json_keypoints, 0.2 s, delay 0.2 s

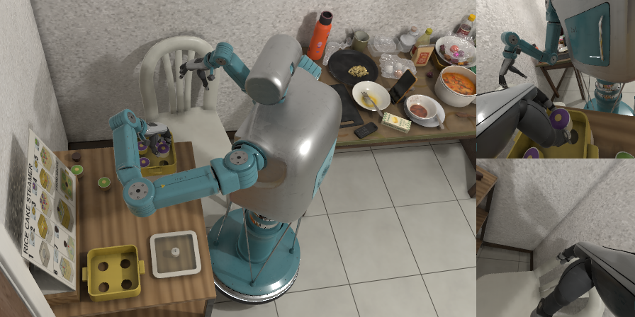R 480 -201 132, 0 0 -100, 100 0 0, 96, tips 15 -12 123, 21 106 124, 4 106 125. L 389 168 168, -31 6 -95, 15 99 1, 24, tips 15 -19 124, 14 -71 125, 7 -45 63. Base. Camera -186 1049 1624, 18 -55 -81, -88 -46 12
{"right": {"points": [479.8, -200.6, 252.3, 421.8, -200.7, 132.3, 537.8, -200.6, 132.3], "thumb": [15.0, -12.0, 123.1], "index": [21.2, 105.6, 124.3], "middle": [4.0, 106.3, 125.3]}, "left": {"points": [426.2, 161.0, 281.6, 392.8, 190.0, 167.9, 386.1, 146.5, 167.3], "thumb": [15.1, -18.7, 124.4], "index": [14.3, -70.9, 125.2], "middle": [6.7, -44.7, 63.0]}, "base": [0.0, 0.0, 0.000]}

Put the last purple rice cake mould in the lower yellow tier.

{"right": {"points": [479.8, -200.6, 252.3, 421.7, -200.7, 132.3, 537.7, -200.6, 132.3]}, "left": {"points": [424.9, 162.1, 257.5, 390.3, 183.4, 143.7, 386.0, 155.1, 143.3], "thumb": [16.0, -32.3, 121.6], "index": [16.1, -58.0, 122.4], "middle": [6.7, -44.7, 62.9]}, "base": [0.0, -0.1, 0.000]}
